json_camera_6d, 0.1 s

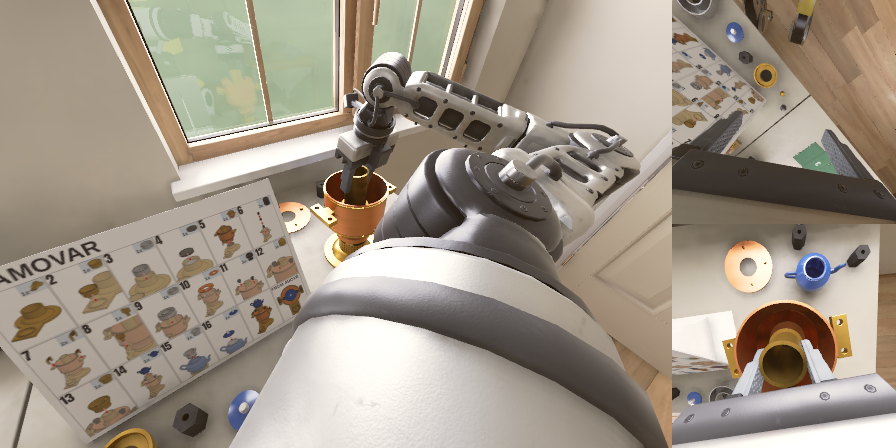R 43 -91 534, -15 57 81, 78 -43 45, 48. L -361 172 120, 0 73 69, -41 63 -66, 110. Base. Head -66 43. Camera 528, 0 -73 -69
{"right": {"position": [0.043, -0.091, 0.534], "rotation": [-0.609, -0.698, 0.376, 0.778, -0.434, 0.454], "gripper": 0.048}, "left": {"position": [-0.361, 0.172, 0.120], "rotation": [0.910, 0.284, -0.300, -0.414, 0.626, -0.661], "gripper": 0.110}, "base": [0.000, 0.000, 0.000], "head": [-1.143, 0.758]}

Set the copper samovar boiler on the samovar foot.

{"right": {"position": [0.043, -0.093, 0.532], "rotation": [-0.609, -0.698, 0.376, 0.778, -0.435, 0.453], "gripper": 0.038}, "left": {"position": [-0.361, 0.172, 0.119], "rotation": [0.910, 0.285, -0.300, -0.414, 0.627, -0.660], "gripper": 0.110}, "base": [0.000, 0.000, 0.000], "head": [-1.143, 0.758]}
